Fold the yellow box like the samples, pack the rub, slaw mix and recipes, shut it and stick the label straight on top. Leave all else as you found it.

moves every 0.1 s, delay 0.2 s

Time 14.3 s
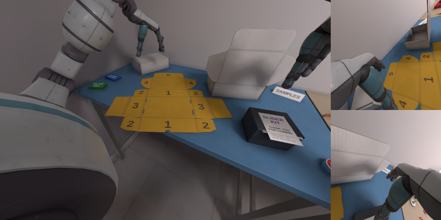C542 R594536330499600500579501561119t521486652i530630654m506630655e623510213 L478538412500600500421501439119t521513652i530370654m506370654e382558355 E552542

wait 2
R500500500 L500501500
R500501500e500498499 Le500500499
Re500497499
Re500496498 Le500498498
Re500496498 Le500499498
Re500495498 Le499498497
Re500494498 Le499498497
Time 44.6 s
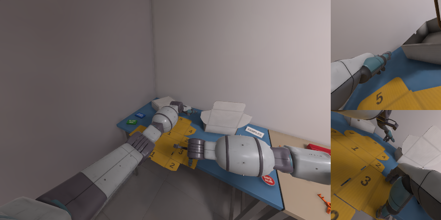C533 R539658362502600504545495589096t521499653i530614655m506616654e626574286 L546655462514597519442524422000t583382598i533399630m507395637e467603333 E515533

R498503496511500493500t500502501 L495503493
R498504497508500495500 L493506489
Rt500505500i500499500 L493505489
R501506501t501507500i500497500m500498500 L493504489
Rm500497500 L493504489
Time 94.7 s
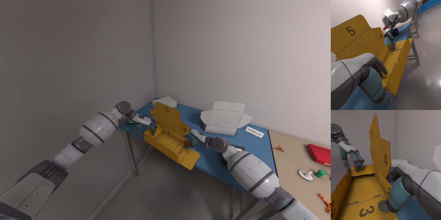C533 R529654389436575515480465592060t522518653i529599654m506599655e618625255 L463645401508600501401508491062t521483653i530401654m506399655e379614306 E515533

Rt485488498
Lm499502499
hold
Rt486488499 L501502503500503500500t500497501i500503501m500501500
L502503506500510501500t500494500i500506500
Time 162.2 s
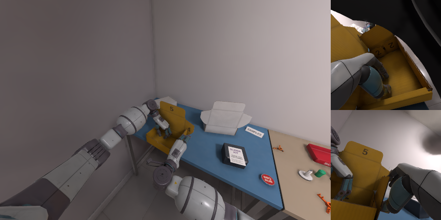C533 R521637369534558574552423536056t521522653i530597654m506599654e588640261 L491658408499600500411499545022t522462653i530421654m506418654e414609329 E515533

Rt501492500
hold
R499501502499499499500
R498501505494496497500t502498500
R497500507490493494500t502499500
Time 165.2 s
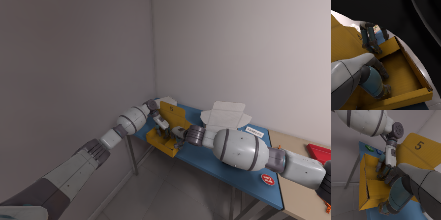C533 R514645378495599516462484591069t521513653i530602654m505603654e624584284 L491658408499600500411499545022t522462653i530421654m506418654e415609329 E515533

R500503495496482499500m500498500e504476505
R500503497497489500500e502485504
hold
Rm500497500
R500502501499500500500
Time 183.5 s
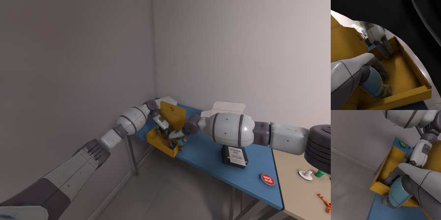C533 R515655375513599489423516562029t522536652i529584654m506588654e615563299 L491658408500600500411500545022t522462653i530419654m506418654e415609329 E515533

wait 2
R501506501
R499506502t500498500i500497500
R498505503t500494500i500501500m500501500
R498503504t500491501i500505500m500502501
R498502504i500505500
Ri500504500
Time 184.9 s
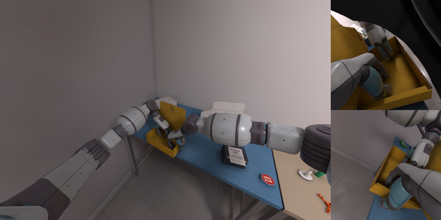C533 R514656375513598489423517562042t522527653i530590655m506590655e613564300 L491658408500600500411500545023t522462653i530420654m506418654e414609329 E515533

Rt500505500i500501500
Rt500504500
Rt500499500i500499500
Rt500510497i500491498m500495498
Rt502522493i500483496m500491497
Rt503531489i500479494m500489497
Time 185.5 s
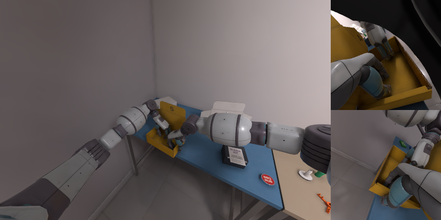C533 R514656375513598489423517562034t522534654i530588655m506589655e613564300 L491658408500600500411500545023t522462653i530420654m506418654e414609329 E515533

Ri500483495
Rt502528490i500484495m501493498
Ri499485495m501494498
Ri499486496m500495499
R499500502t501520492m500496499e499496502
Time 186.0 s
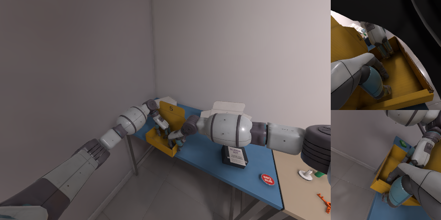C533 R514657375514598489423518562011t523546650i530576652m506579652e613564300 L490658409499600501411499545025t521465653i530422654m506418654e414609329 E515533

Rt502521492i500487496m500496499
R501500501i500486495m500495499
R501500500t502522491
R502500500i500484494m500494498
R503500500m500493497
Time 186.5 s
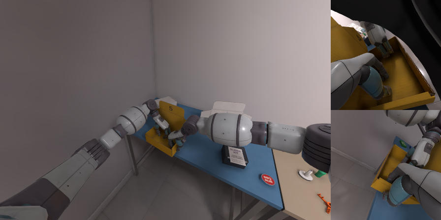C533 R514657375513598489423517562005t523549650i529573653m506575652e614563300 L490657408498600501411498545027t520467653i530421654m506418654e414609329 E515533

R503500499
hold
R502500499
hold
hold
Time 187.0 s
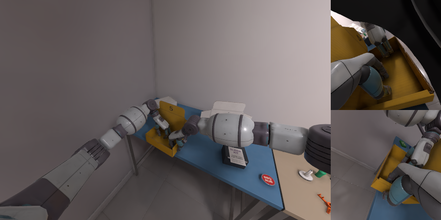C533 R515656374513599489423517562005t523550650i530574653m506576652e615563299 L491657408499600501411499545026t521466653i530420654m506418654e414609329 E515533

Rt501521492m501492497
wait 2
L499506500
R501501500 L500504500
R507501500m500491496 L506503500
R514501500 L513503500
R522501501 L521503501i500499500
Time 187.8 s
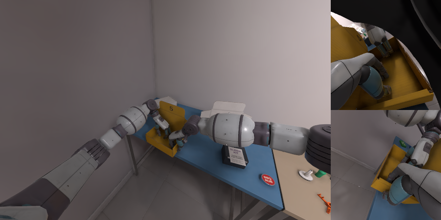C533 R515656374513599489423517562005t522550651i530574653m506576652e615563299 L491657408499600500411499545026t521465653i530419654m506418654e414609329 E515533

R527501501 L525503501500499500500
R531501501500499500500e516497487 L529503501
R532501500e516496487 L531503500
R533501501t501520491i500484494m500490495 L532503500500499500500
R533501500t501521491i500483494m500489495 L532503500
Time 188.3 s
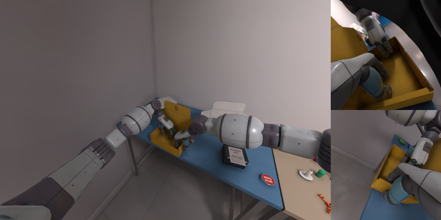C533 R526656374513599490423517562005t522550651i530574653m506576652e621562294 L500657408499600500410499544025t522464653i530418654m506418654e421609330 E515533

R531501501499499500500 L531503500
R529501501 L528503500501499500500
R524501501 L523503501
R519501500 L518503501
R510501500e503496497 L510505501
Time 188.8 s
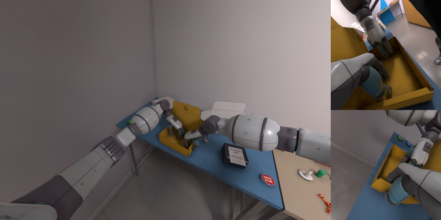C533 R541656375513599490422517560005t522549651i531573653m506575652e629562287 L516657408499600500410499543026t522465653i530419654m506418654e432609332 E515533

Re501496500 L504507500
hold
R500501500
L499507501
Rm501489494
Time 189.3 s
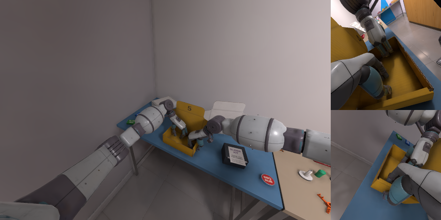C533 R547656375513599490422517560005t522549651i531573653m506575652e631562285 L521657408499600501410499543026t522465653i530419654m506418654e436608333 E515533

hold
Rt500511496i499492497m500494497
Rt499500500i500499500m499500500
Rt500499500i500501500m500501500
hold
Rt500500499i500500499m500501500
Rt500499500i500501500
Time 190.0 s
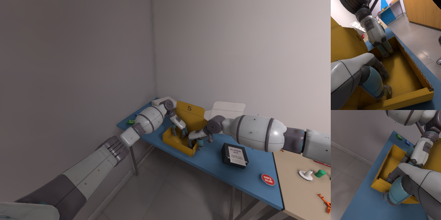C533 R547656375513599489422517560008t522548652i530575654m505577652e631562285 L521657408499600501410499543026t522465653i530419654m506418654e436608333 E515533

Rt500494500i500504500m500504500
Rt500489501i500507501m500508501
Rt499490502i500508501m500508502
Rt499493502i500504501m500504502
Ri499500500m500500501
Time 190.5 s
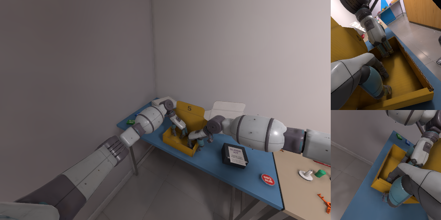C533 R547656375513599489422517560019t522542652i530580654m506582653e631562285 L521657408499600501410499543026t522465653i530419654m506418654e436608333 E515533

Rt500498500i499498500m500498500
Rm500497500
hold
hold
R500484501m500499500
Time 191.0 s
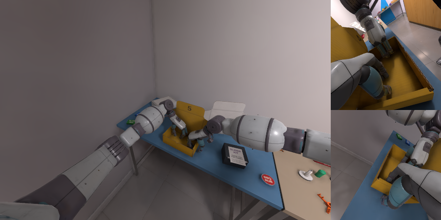C533 R547656375513599489422517560029t521534653i530582655m506584654e631562285 L521657408499600501410499543026t522465653i530419654m506418654e436608333 E515533

R500467501
R500455502e506477497
R500461500500500501500e507480495
R504473498504500506500e515492484
R509487496509500512500e525508470
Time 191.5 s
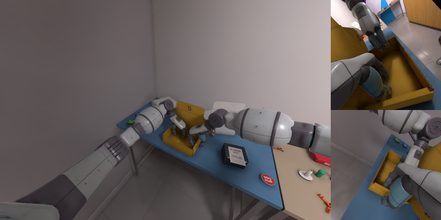C533 R547643375513599490422517560028t521534653i530582655m506582654e633557284 L521657408499600501410499543026t522465653i530419654m506418654e436608333 E515533

R512498493511501516500e529518461
R512501493512501516500
R509506496509501512500
R504511498505500507500
R500512501
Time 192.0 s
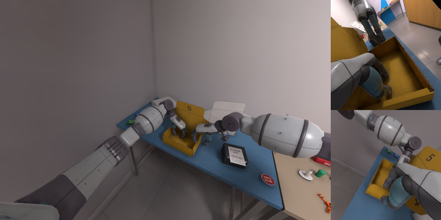C533 R550638373493600506422491562028t521534653i530582655m506582654e642559271 L521657408499600501410499543026t522465653i530419654m506418654e435608333 E515533

R500510502
R500510501
R501512500
R501514500m500503502
R502516500
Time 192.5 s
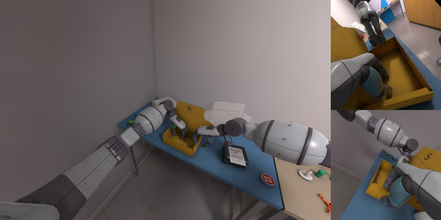C533 R550640373489599510422485561027t521534653i530582655m506580653e645563267 L521657408499600501410499543026t522465653i530419654m506418654e436609333 E515533

Rm500504504
hold
R502514500m500505505
Rm500505505
Rm500506506
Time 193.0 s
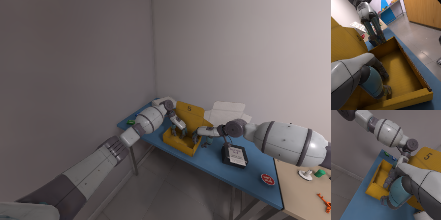C533 R550641373488599511422484561027t521534653i530582655m506580652e645564267 L521658409499600501409499542026t521465653i530419654m506418654e436609334 E515533

hold
Rm499507506
R501511500497504499500
R499505501498511499500m499508506
R498499501498517500500e502487500
R496493502499519500500m499508505
R496488502500519500500m499507503
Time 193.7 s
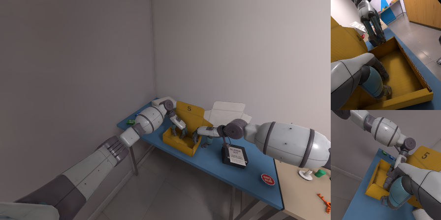C533 R550640373489599512428484568028t521534653i530582655m506581655e646563266 L521657408499600501409499542026t521465653i530419654m506418654e436609333 E515533

R497485501500519501500m500498498
R502486499501519501500m501494496
R506489496501519502500m501495496
R511494493501519502500e506511486
R516496491501519502500m500499499
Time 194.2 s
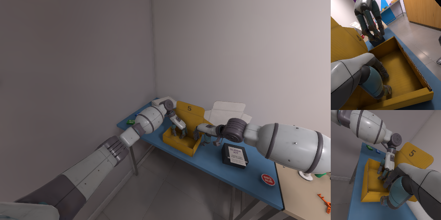C533 R549633372492598515454483587029t521534653i530582655m506584656e647564263 L521657408499600501410499543026t522465653i530419654m506418654e436609333 E515533

R519497491501519502500
R519498490501518502500
R519498490501518502500
R518498490501519502500
R520498493500519502500e503504490
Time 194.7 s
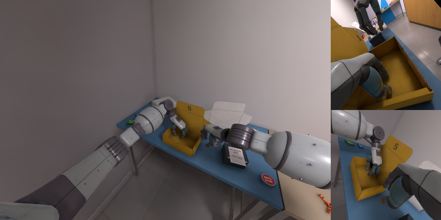C533 R557630367493598520485480597028t521534653i530582655m506582654e650569254 L521657408499600501410499543026t522465653i530419654m506418654e436609333 E515533

R522498497500519502500
R525497508500518503500
R530498520500518503500
R535497532501518503500e496501509
R537496538501518504500e494500513
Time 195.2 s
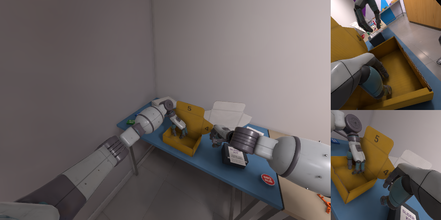C533 R569628367495597522518479596028t521534653i530582655m506582654e652572249 L521657408499600501410499543026t522465653i530419654m506418654e436609333 E515533

R530497532501514503500
R516499518
R504501505
hold
hold
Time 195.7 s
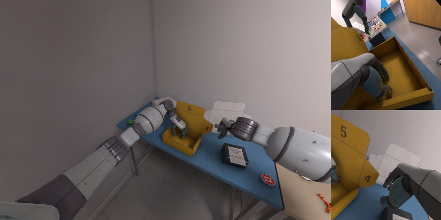C533 R582626379495597524540479589028t521534653i530582655m506582654e650572254 L521657408499600501410499543026t522465653i530419654m506418654e436609333 E515533

R490502508499501501500
R481502515497501501500
R474502518
R474501513499500500500e487502523
R478502501501500501500
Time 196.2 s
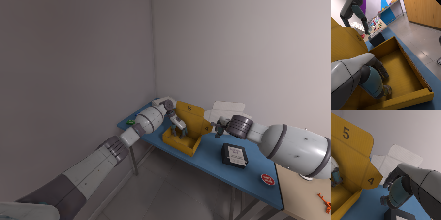C533 R578626382495597523540481589028t521534653i530582655m506582654e647573258 L521657408499600501410499543026t522465653i530419654m506418654e436609333 E515533

R484502489
R486504483502501502500
R485504483503502504500
R482505485504503504500
R480505489504503504500
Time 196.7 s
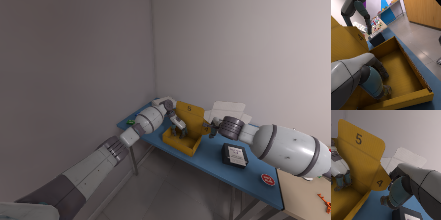C533 R568626380493597525542480589029t521534653i529584655m506582654e644575262 L521657408499600501409499543026t521465653i530419654m506418654e435609333 E515533

R477505493504502505500i501497499e495510502 L500507501499500500500
R477504497505502506500e495510502
R476502501506501508500i501497500
R477501504508501509500
R481499509508500510500
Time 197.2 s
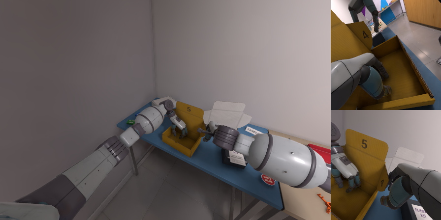C533 R559628375487594532547477585028t521534653i530583654m506582654e643581261 L521657408499600501409498543026t521466653i530420654m506418654e436609333 E515533

R484497513509500510500
R487496518509500510500
R490496519508500509500e495510501
R495498513505500506500i500502500
R498499506
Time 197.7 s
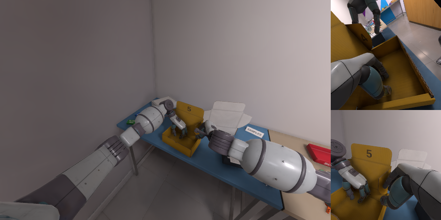C533 R548626381472584546553474581027t521534653i530579654m506582654e640589261 L521658408499600501410498543026t521466653i530420654m506418654e436608333 E515533

R500501502i500503500
Ri500503500
Ri500504501
Rt500499500m500501500
R502503493497502497500t500495500i501508501m500504500
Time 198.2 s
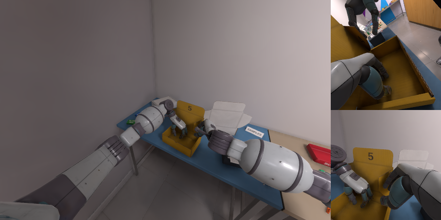C533 R548625383469582549554473580027t521534653i530580654m506582654e639590261 L521657408499600501410498543026t521466653i530420654m506418654e436608333 E515533

R504506481493504493500t500492500i501512500m500507500
R513507475490504489500t500490500i501516500m500510500
R524506478488502486500t500489500i500517499m500511500e509481499
R521506474488498486500t500491500i500515499m500509500e511479497
R505509463490495487500i499504500e509486495
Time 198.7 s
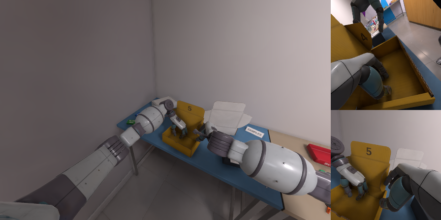C533 R551627376479588542555475580049t521525653i531596655m506592654e640589261 L521657408499600501410498543026t521466653i530420654m506418654e436608333 E515533

R487513454492491488500i499496501e505496495
R478511455494489489500i500493501e502498498
R476508469493487491500
R478505488491484493500i500498500
R480503505490482495500 L495498497
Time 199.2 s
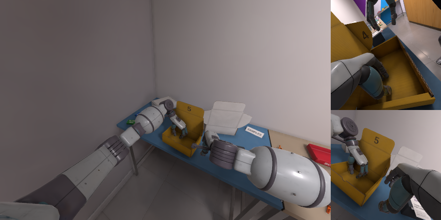C533 R550632356495596528539476589062t521517653i530600655m506599654e644583259 L521657408499600501410498543026t521466653i530420654m506418654e436608333 E515533

R481502513490482496500 L487483492
R481500515491482497500 L480466488
R480498514491482497500e493482520 L476453486t500501500m500499501
R480501514491481497500e491482521 L473454488499498498500
R481502517492481497500e489484522 L470460494498494496500i500499500
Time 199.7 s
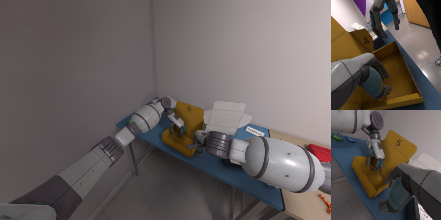C533 R541633357497599514512487598061t521517653i530599655m506599654e641578265 L517651405499600501409498543026t521465653i530419654m506418654e429609331 E515533

R481503522493481498500e486488523 L470470505497489493500
R480504528494481498500e484490525 L472484513496486491500
R478505534496481499500e480492527 L474494517495483490500
R477505540498480500500 L475497518496482491500
R481510541500480500500 L477496518497481493500
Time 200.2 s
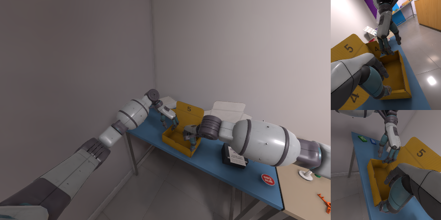C533 R530634368501600499475501597061t521517653i530599655m506599654e635571278 L502633405509600499404509528028t521466653i530418654m506417655e415608329 E515533

R487518539500480500500 L480496516498480496500
R496531532500481501500 L482497516498480498500e479503490
R504541525500483501500 L483496515498480499500
R508545516501488501500e491517503 L482496516498480499500
R505540509501494501500 L483496515498479499500
